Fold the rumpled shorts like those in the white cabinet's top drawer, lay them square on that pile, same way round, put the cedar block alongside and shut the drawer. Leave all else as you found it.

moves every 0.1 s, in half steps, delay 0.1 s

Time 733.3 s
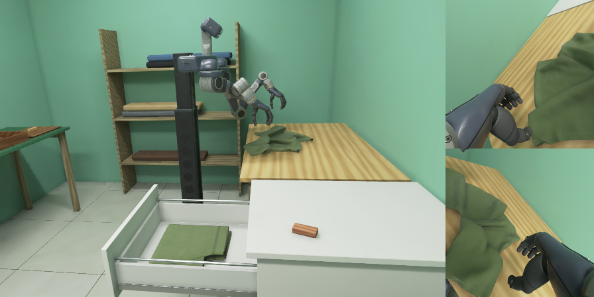C518 R550591649500600500598500518052t515513625i521580625m504580625r488581622l473583609e525551713 L592592772499600500414500550052t515487624i521420625m504420625r488419622l473417609e526600783

R541472466500508500500e540464475 L528468452501496498500
R546474464500508500500e536480474 L530470448501496498500
R550478462500508500500e535486472 L531474442500496500500
R553482461500508500500e533488471 L533478438500496500500
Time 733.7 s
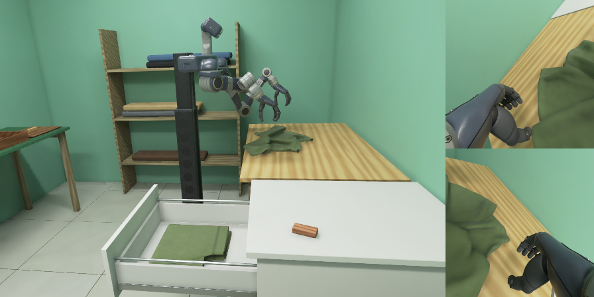C518 R559586642500600500599500513052t515513625i521580625m504580625r488581622l473583609e531546709 L598586763500600500412499548052t515487624i521420625m504420625r488419622l473417609e532596782

R551486465499508497500e527490474 L532482445
R545492470499506497500 L525488452498498499500
R534496478500504500500 L519494463
R523496484 L514494471501498498500
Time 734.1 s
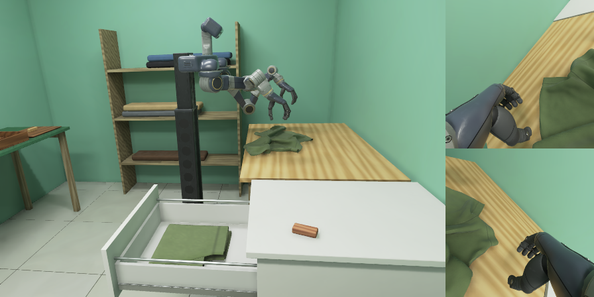C518 R571583634500600500600500507052t515513625i521580625m504580625r488581622l473583609e539544702 L606582750499600500411499546052t515487624i521420625m504420625r488419622l473417609e541591779

R510498490 L507496483
R502498497499502497500
R498500499
hold
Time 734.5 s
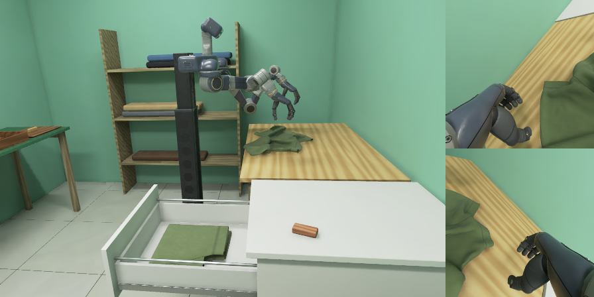C518 R574582633500600500600500506052t515513625i521580625m504580625r488581622l473583609e539544701 L608582747499600500411499545052t515487624i521420625m504420625r488419622l473417609e542591778

hold
hold
L498500499
hold
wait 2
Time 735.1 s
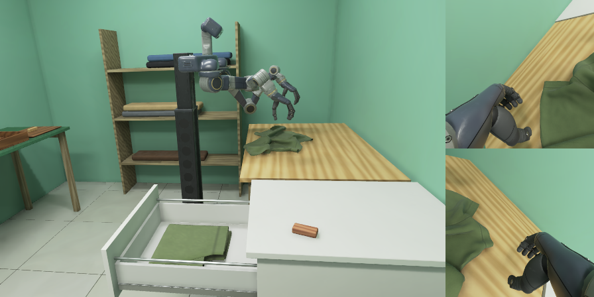C518 R574582633500600500600500506052t515513625i521580625m504580625r488581622l473583609e539544701 L607582747500600500411500545052t515487624i521420625m504420625r488419622l473417609e542591778

R502504501500502500500 L501504494
R504508505500506500500 L506510485500502500500
R509516508501510503500 L510516478500504500500
R513520510501512503500 L516520472502506501500
R516526512501516503500 L520526465501506503500
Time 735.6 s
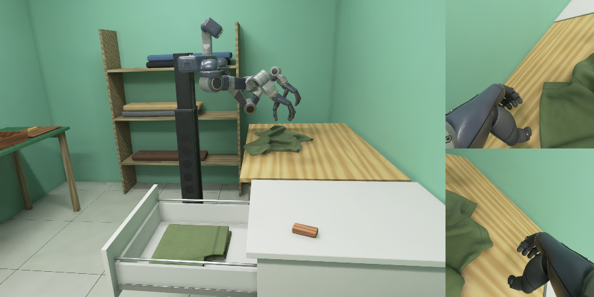C518 R575585634499600500600501501052t515513625i521580625m504580625r488581622l473583609e537545703 L609584745500600500411499546052t515487624i521420625m504420625r488419622l473417609e542591777

R519530515500520500500e471510527 L523530460501506503500
R521534516500520500500e470514524 L525532457502506501500
R522532517501520503500e473518519 L527532458502508501500
R522532517501520503500e473518519 L527532458500508500500
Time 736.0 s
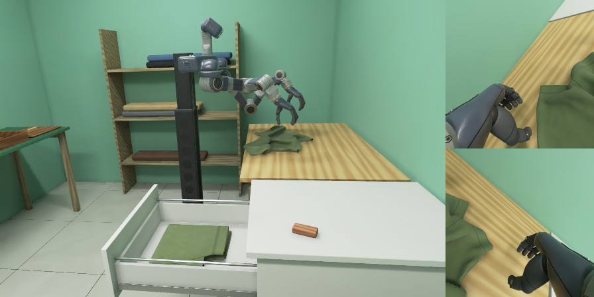C518 R580592638498600501599503486052t515513625i521580625m504580625r488581622l473583609e530549709 L615592735497600502414497551052t515487624i521420625m504420625r488419622l473417609e544591773

R522532517499520502500e474516517 L525532457500508500500
R521532516499520502500e478512515 L525532457502508501500
R521532516501520503500 L525532457502508501500
R521532516501520503500 L525530457500506500500
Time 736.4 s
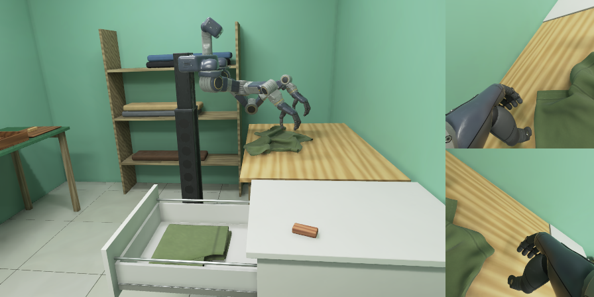C518 R585599642496600502596505471052t515513625i521580625m504580625r488581622l473583609e525552713 L622599726496600503418495557052t515487624i521420625m504420625r488419622l473417609e547589769

R522532515500520500500 L524532458500506500500
R522532517500520500500 L524532458502508501500
R521534516501520503500 L527532458502508501500
R521532516501520503500 L527532458502508501500
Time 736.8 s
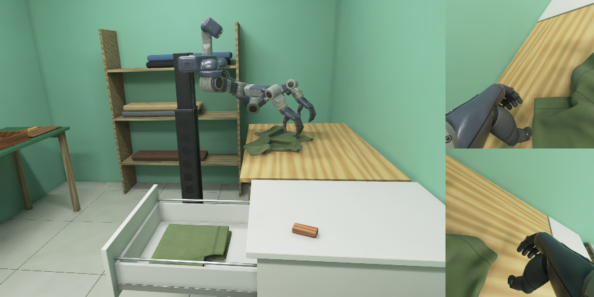C518 R591607646494600503590506457052t515513625i521580625m504580625r488581622l473583609e522555714 L628607717494600504421493561052t515487624i521420625m504420625r488419622l473417609e550586764

R522532515501520503500 L524530458500508500500
R518528513499518502500e501502498 L521526464500506500500
R515522511500514500500 L517522471500504500500
R510514510500510500500 L511516476500504500500
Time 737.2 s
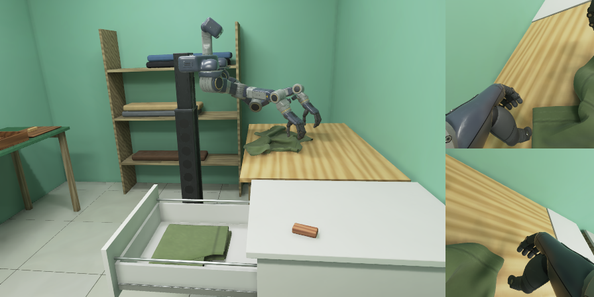C518 R595614649493600505583508444052t515513625i521580625m504580625r488581622l473583609e521556714 L633613709493600505424492565052t515487624i521420625m504420625r488419622l473417609e553583759

R506512506500508500500 L507510483
L502504492
hold
R498498499
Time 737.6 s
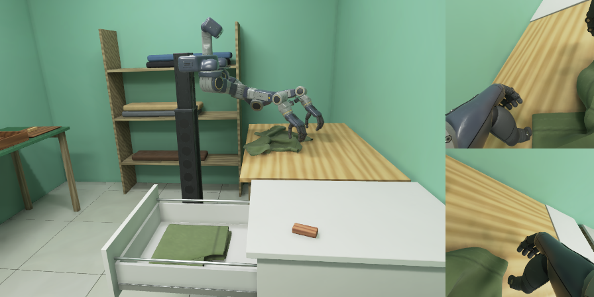C518 R597616650493600505580508441052t515513625i521580625m504580625r488581622l473583609e521556714 L635616706493600505425492566052t515487624i521420625m504420625r488419622l473417609e554582757

hold
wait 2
R496504502 L496502500
R497508505 L493508500
R498512508 L492512502
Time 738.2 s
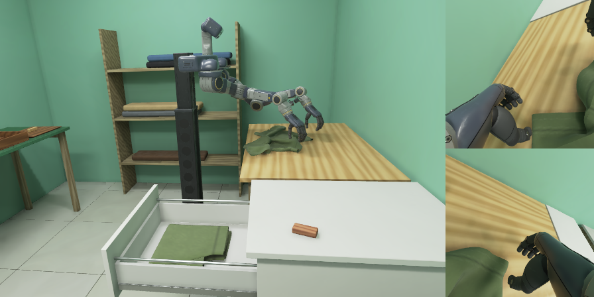C518 R597617651493600505580508441052t515513625i521580625m504580625r488581622l473583609e521557714 L635617706493600505425492566052t515487624i521420625m504420625r488419622l473417609e554582757

R497516510 L490516501
R496522511 L490522501
R497526512502500501500 L489526503
R498528508 L492528502e494506506
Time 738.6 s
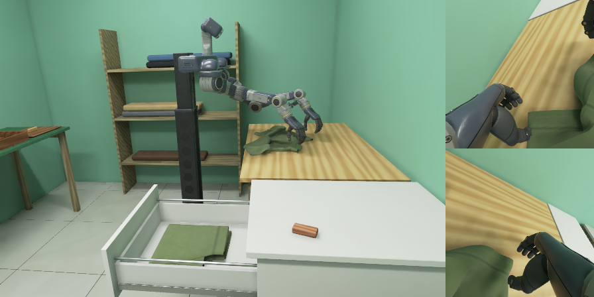C518 R597622653493600505580509441052t515513625i521580625m504580625r488581622l473583609e519559714 L633622707493600505425492566052t515487624i521420625m504420625r488419622l473417609e551585758

R498530503 L496528500
R497530501 L496530500
R497530501 L496530500
R498526499 L498524499
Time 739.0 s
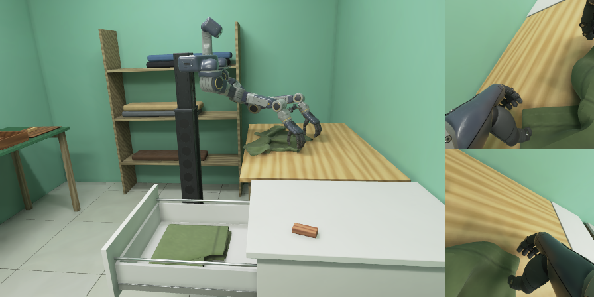C518 R597628654492600506580509441052t515513625i521580625m504580625r488581622l473583609e518563713 L632628707493600505425492566052t515487624i521420625m504420625r488419622l473417609e550587759

R498520499e503506495 L498520499
R498516499e504502498 L498514499
R498510499 L497510501
hold
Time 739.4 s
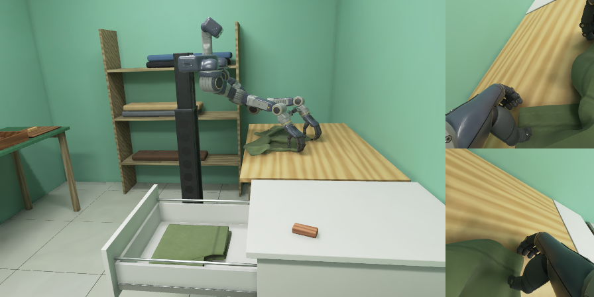C518 R597632654493600506580509441052t515513625i521580625m504580625r488581622l473583609e518564713 L633632707493600505425492566052t515487624i521420625m504420625r488419622l473417609e549587758

R497500501 L498500499
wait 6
R498498499
hold
hold
R498500499 L496500500
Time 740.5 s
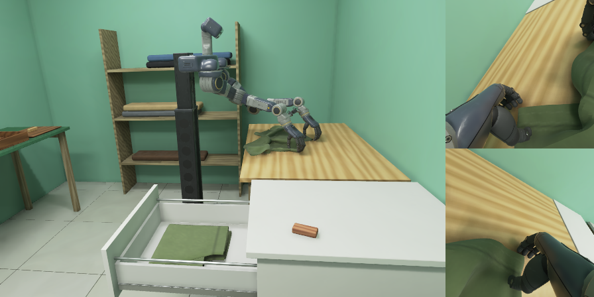C518 R597632654493600506580509441052t515513625i521580625m504580625r488581622l473583609e518564713 L633632707493600505425492566052t515487624i521420625m504420625r488419622l473417609e549588758

R497502501
R497504501 L497502501
R497506501
R498506499 L498502499
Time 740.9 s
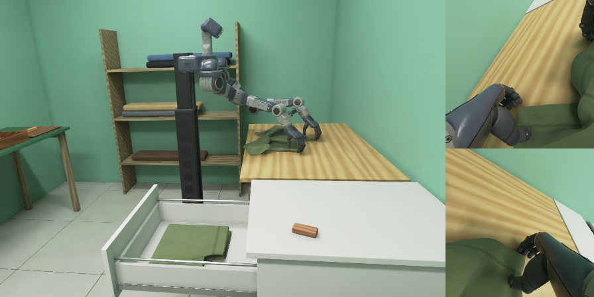C518 R597633654493600506580509441052t515513625i521580625m504580625r488581622l473583609e518565713 L632633707493600505425492566052t515487624i521420625m504420625r488419622l473417609e549588758

R498506499
L498500499
L498500499
Ri500501500 L498500499
hold
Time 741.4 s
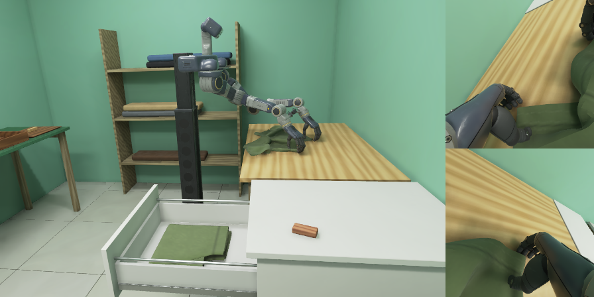C518 R597633654493600505580508441051t515513625i521579625m504580625r488581622l473583609e518565712 L632633707494600505425492566052t515487624i521420625m504420625r488419622l473417609e549588758

hold
Ri501502501
hold
Rt500505500i500496501m500496501r500495500l500496500 Lt500495500i500505500m500505500r500505500l500506500
R497504501i500495500
Rt500505500i500495500m500495500r500495500l500496500 Lt500495500i500505500m500505500r500505500l500506500
Rt500505500i500494500m500494500r500495500l500496500 Lt500496500i500505500m500505500r500506500l500506500
Ri500494500m500494500r500495500l500496500 Lt500496500i500505500m500505500r500506500l500506500
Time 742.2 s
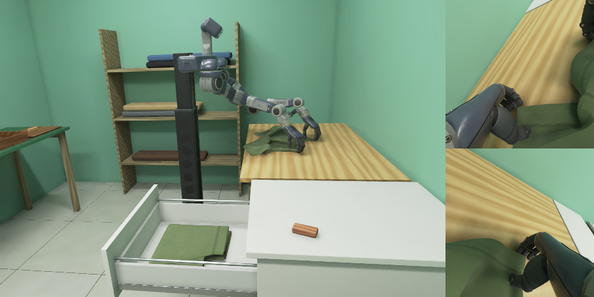C518 R597633654494600505580508441043t515518625i521577626m504576625r488576622l473579609e518565713 L632633707493600505425492566042t515482624i521425625m504425625r488424622l472423609e549588758

Rt500504500i500493500m500495500r500495500l500496500 Li500505500m500505500r500506500l500506500
R496504500t500505500i500493500m500494500r500495500l500496500 Lt500496500i500505500m500505500r500506500l500505500
Ri500493500m500494500r500495500l500496500 L498500499t500496500i500505500m500505500r500506500l500505500
Rt500505500i500492500m500494500r500495500l500495500 L498502499i500505500m500505500r500506500l500505500
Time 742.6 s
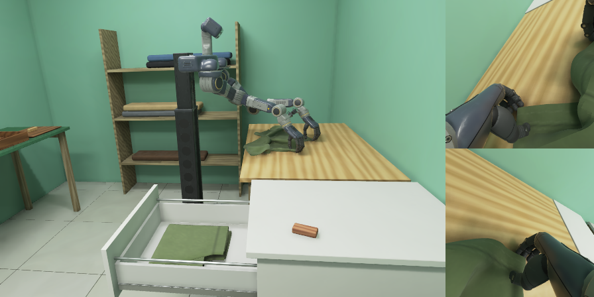C518 R597633654493600505580508441033t515522625i521572626m504569626r488570622l472574609e518565713 L632633707493600505425492566033t515479624i521430625m504430625r488431622l472430609e549588758

Rt500505499i500492499m500494499r500495500l500495500 Lt500496500i500505500m500505500r500506500l500505500
Rt499506499i500492499m500494499r500495500l500495500 L497502501t499496500i500505500m500505500r500506500l500505500
Ri500492499m500494500r500495500l500495500 Lt499495500i500505500m500505500r500506500l500505500
Rm500495500r500495500l500495500 Lt500495500i500505500m500505500r500506500l500505500
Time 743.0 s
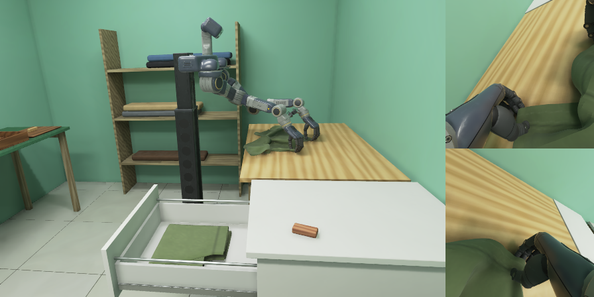C518 R597634654493600506580509441018t515529624i521563625m504561625r488563622l472567609e518565712 L633634707494600505425492566022t515474624i521437625m504437625r488440622l472437609e549588758

R497504501t500503500i500495500m500495500r500495500l500494500 L496502500t500495500i500505500m500505500r500506499l500505500
Rt500503500i500495500m500494500r500495500l500494500 Lt500495500i500505500m500505500r500506499l500505500
R497504501t500504500i500495500m500495500r500495500l500494500 L497502501t500494500i500506500m500505500r500506500l500505500
R497506501t500504500i500494500m500494500r500494500l500494500 Lt500494500i500506500m500506500l501505500
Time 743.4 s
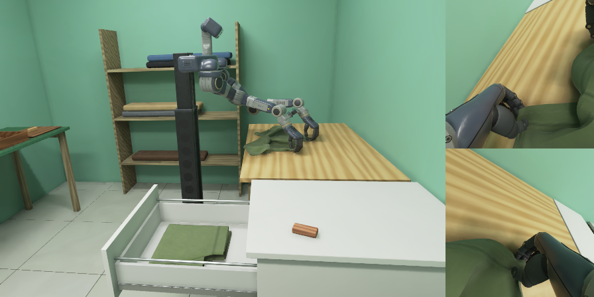C518 R597634654493600505580509441010t515531624i521557626m504555626r488557622l472560609e518565712 L632634707494600505425492566012t515470625i521443626m504443626r487447621l472443609e549588758

Rt500505500i500494499m500494499r500494500l500494500 L498504499t500493500i500506500m500506500r500505500l501505500
Rt500506500i500494499m500494499r500494500l501494500 Lt500492499i500506499m500506499l500505500
Rt500506500i500494499r500495500l501494500 Lt500497499i500506498m500507499l500504500
Rt500502500i500494499 Lt501490497m500503498
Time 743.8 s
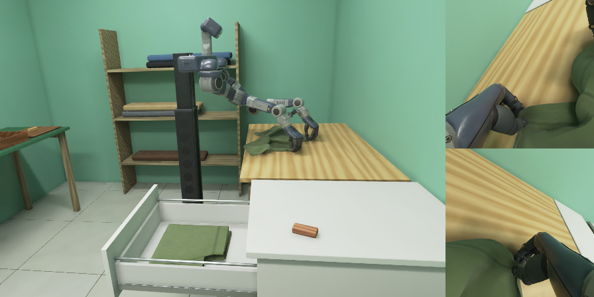C518 R597634654493600506580509441003t515533625i521553626m504550626r487550622l472554610e518565712 L632634707494600505425492566003t515466625i521449626m504448626r487452622l472449609e549588758

Rt501509497i499495498 Lt502479492i499510496m500505497
Rt502522493i498489496m501493497 Lt504468487i498515494m501507496
Rt503533486i498484493m501490495l500499500 L498502499t504466485i498517493m501508496
Rt504535485i498482492m501490495
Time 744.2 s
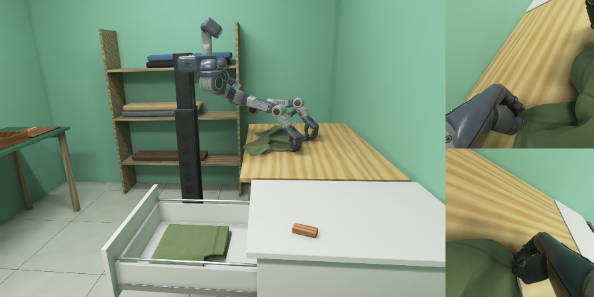C518 R597634654493600506580509441000t515535625i521551626m504549626r487547622l473550610e518565712 L632634707493600505425492566000t514463624i521451625m504450625r487453622l472451609e549588758

Rm501490495 Li499517492
Ri500481492 L498504499m501509495
Rt504533484
Ri497480491
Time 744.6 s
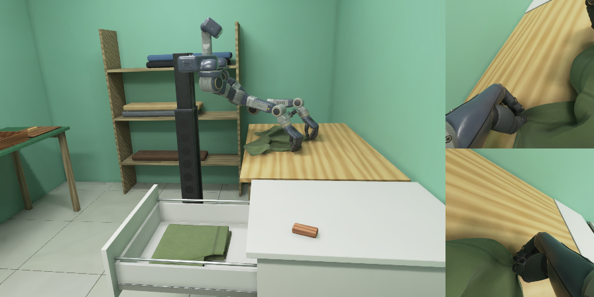C518 R597634654493600506580509441000t515537625i522551626m502547626r487547622l473549610e518565712 L632634707494600505425492566000t515462624i521451625m505450625r487453622l472451609e549588758

R497504498 L498504499t504468485
hold
R498506496
hold
hold
hold
hold
L498502499
hold
L498504499
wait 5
R497498498498500499500 L498498499
R497490498498498499500 L498490499501498498500
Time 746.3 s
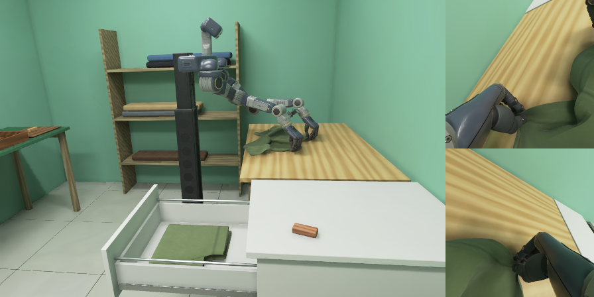C518 R596633654493600505580509441000t515537625i521551626m502547626r487547622l473549610e518565712 L632634707493600505425492566000t515462624i521451625m506449626r487453622l472451609e549588758

R498480499498498496500 L497480501499498497500
R498470499496498495500 L496470502498496496500
R498460499496496495500 L496460502496494495500
R500454500497494494500 L496454502496494495500
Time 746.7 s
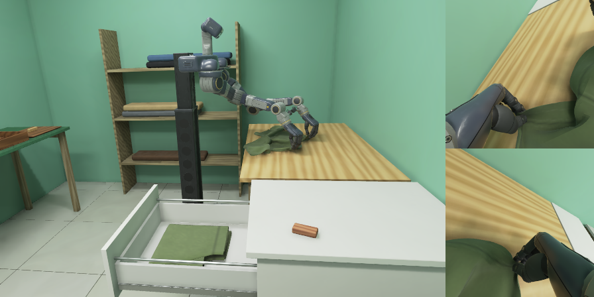C518 R597628654495600503582505442000t515537625i521551626m502547626r487547622l473549610e516564714 L632628707496600503423495564000t515462624i521451625m506449626r487453622l472451609e548589759

R500448500495494493500e494482510 L499450506497494494500
R501444498494492494500e497480510 L498444508497492494500
R503442499497490494500e500480507 L498442508496490495500
R505444499499488495500e504484505 L499442509497488494500
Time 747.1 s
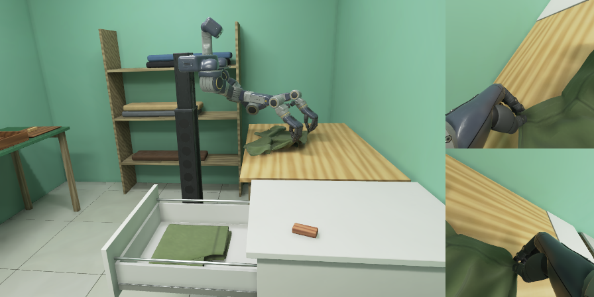C518 R597617654500600499585500447000t515537625i521551626m502547626r487547622l473549610e515561716 L632618709500600501420499560000t515462624i521451625m506449626r487453622l472451609e548589761

R508442498499486495500e511482502 L498442511499486495500
R509442496499486495500e513478501 L497444512498486496500
R513444498499486495500e514480499 L499442513498488496500
R514444499499486495500e518478497 L500442516499488495500
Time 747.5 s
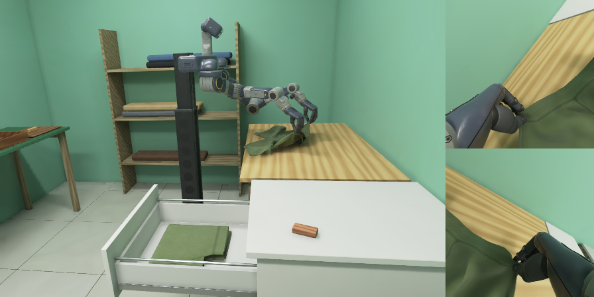C518 R600604654505600498590495457000t515537625i521552626m502547626r487547622l473549610e517556717 L633604712504600499414504551000t515462624i521451625m506449626r487453622l472451609e549588762

R517444498499486495500 L500444516499486495500
R518444497499486495500 L500444516499486495500
R521446496499486495500 L501444519499486495500
R524446495499486495500 L501444522499486495500
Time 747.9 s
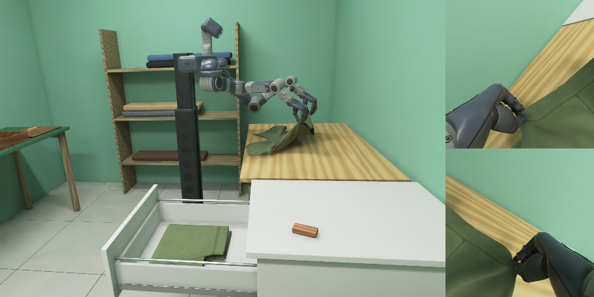C518 R604593654508600497593491466000t515537625i521552626m502547626r487547622l473549610e520552716 L633594715508600498410508542000t515462624i521451625m506449626r487453622l472451609e550586763

R527446497499486495500e529470487 L500444523498486496500
R527446497499486495500e530466485 L500444523498488496500
R530446496499486495500e531470483 L499446525499488495500
R531448495499486495500e529476482 L499446525499486495500
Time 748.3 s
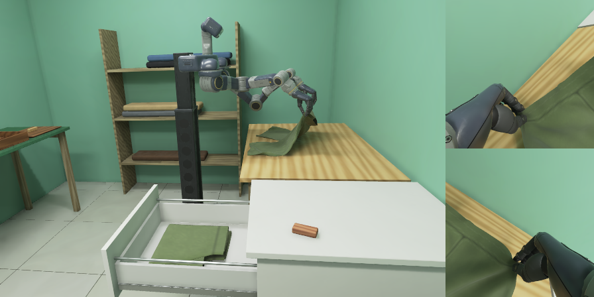C518 R612580653513599497596487477000t515537625i521552626m502547626r487547622l473549610e527545713 L634580721512599497406513532000t515462624i521451625m506449626r487453622l472451609e553582764

R530452496499488495500e527476481 L500450523499488495500
R527458497499490495500 L501456522498490496500
R523466497499490497500 L501466519499490497500
R518472497499492497500 L500472516501492498500
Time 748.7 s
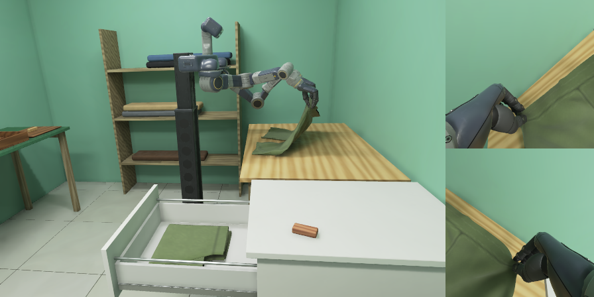C518 R618571653516599497598484486000t515537625i521552626m502547626r487547622l473549610e532540709 L635571726516599497404516523000t515462624i521451625m506449626r487453622l472451609e556579765

R513480498499494497500 L498478511499496497500
R508486498 L499484506499496497500
R503490499 L498490503
hold
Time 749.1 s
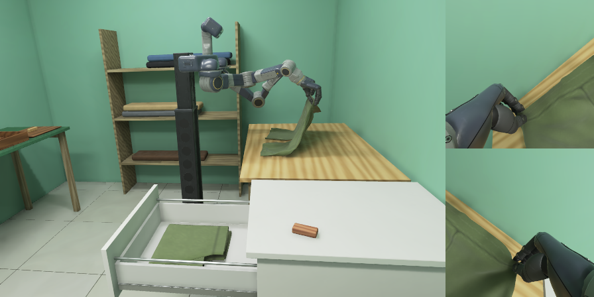C518 R621568653517599497598483488000t515537625i521552626m502547626r487547622l473549610e534539708 L635568728517598497404517520000t515462624i521451625m506449626r487453622l472451609e556577766

hold
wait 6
R499494497501498498500 L498494499
R501488498499498497500 L497490501
R503482499500498496500 L497486501499498497500
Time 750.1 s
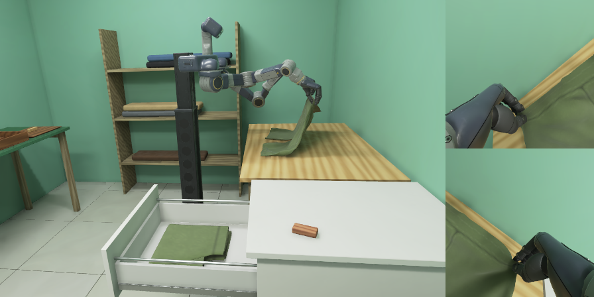C518 R621567652518598498598482489000t515537625i521552626m502547626r487547622l473549610e534538707 L635567728517598497404517520000t515462624i521451625m506449626r487453622l472451609e557577766

R503476502501496494500 L497480501
R506470501500496493500 L499476502500496496500
R510466503500496493500e505482496 L498474503500496496500e505494496
R513460505501494491500e506478494 L498470503500496496500e509484505
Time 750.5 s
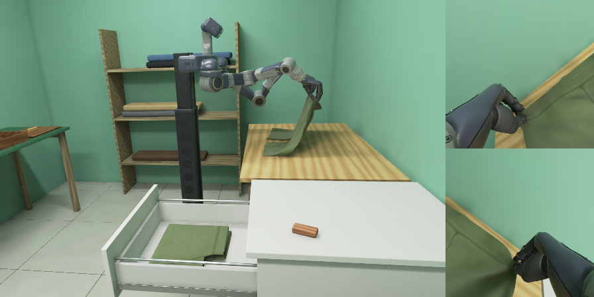C518 R623562653522598498597478491000t515537625i521552626m502547625r487547622l473549610e534536707 L636563729520598497404520518000t515462624i521451625m506449626r487453622l472451609e558575765

R514456504500492488500e507480492 L500464504499496495500
R516456505500492488500 L500464507499496495500
R518456506500494488500 L500466507499496495500
R518456506500494488500 L502464508501494494500
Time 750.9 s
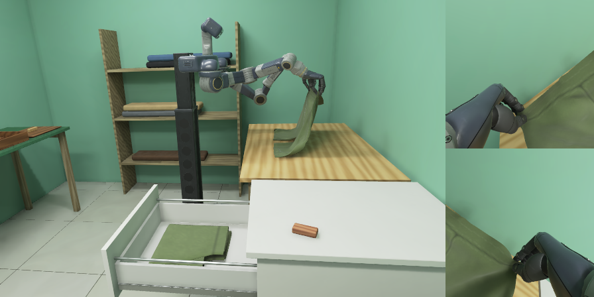C518 R628553655530595499595470496000t515537625i521552626m502547625r487547622l473549610e535532706 L636556731523597497404524515000t515462624i521451625m506449626r487453622l472451609e560572767

R518458506501494487500 L502464508501494494500
R519460507501494487500 L501464505499496495500
R520460509500492488500 L501466505499496495500
R519462507500492488500e510482487 L502466508500496493500
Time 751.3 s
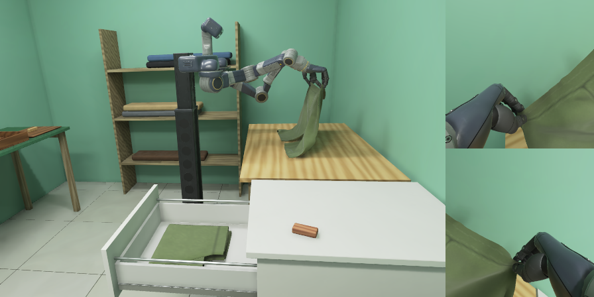C518 R633544656538592501592462501000t515537625i521552626m502547625r487547622l473549610e537529704 L638549732527596497405528511000t515462624i521451625m506449626r487453622l472451609e562568767

R519464507502494489500 L502466508500496493500
R521466508502494489500 L501466510499494495500
R523464509501494487500 L504466509500494496500
R523466509501494487500 L504466509500496496500
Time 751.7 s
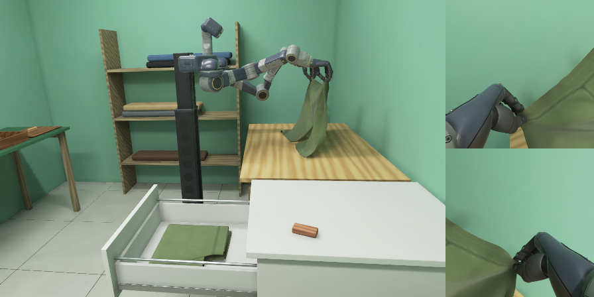C518 R638536658545589503589454506000t515538625i521552626m502547625r487547622l473549610e538527701 L639542735532595498405532507000t515462624i521451625m506449626r487453622l472451609e563564767

R523468509500494488500 L502466508500496493500
R525470510502492489500 L503468511500494493500
R525470510502492489500 L503466511500494493500
R526472508502494489500e510486483 L504468509499496495500
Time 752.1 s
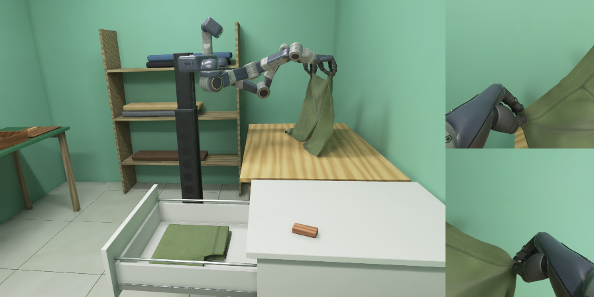C518 R645530661552585507584447510000t515538624i521552626m502547625r487547622l473549610e541525698 L641535737536593499407536504000t515462624i521451625m506449626r487453622l472451609e565560767

R527472509503494488500e510490483 L504468509500496496500
R526472511503494488500 L503468511501494494500
R528472512502494489500 L506468510501492494500
R531472511503492490500 L506468510501492494500
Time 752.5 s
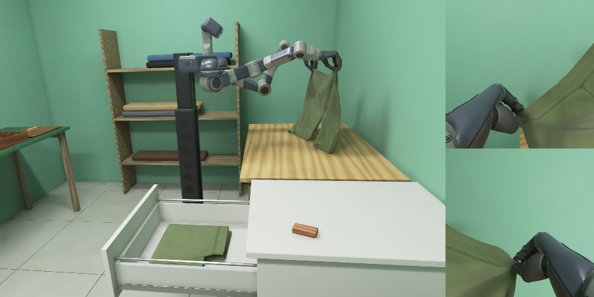C518 R651524663558581510580441513000t515538624i521552626m502547625r487547622l473549610e542523696 L642529739539592500408539501000t515462624i521451625m506449626r487453622l472451609e566557767

R532474512504492489500 L506468510500494496500
R532474512503494488500 L506468513500494496500
R531474514503494488500 L506470513501494494500
R531476514503494488500 L506470513500494493500
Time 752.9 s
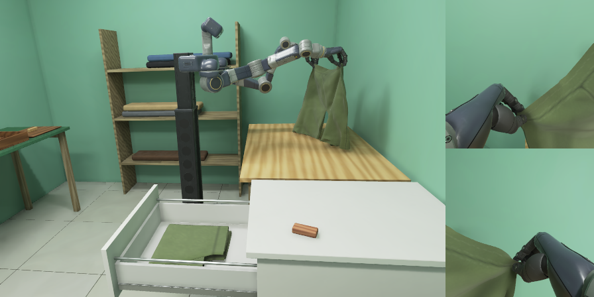C518 R660518667564575515574434516000t516538624i521552626m502547625r487547622l473549610e546522689 L645522743543590503410543496000t515462624i521451625m506449626r487453622l472451609e567552767

R533478515502494489500 L508470514500494493500
R535478516502494489500 L508468514501494494500
R536478514504494489500 L508470514500494496500
R532482512503494490500 L506472513500494496500
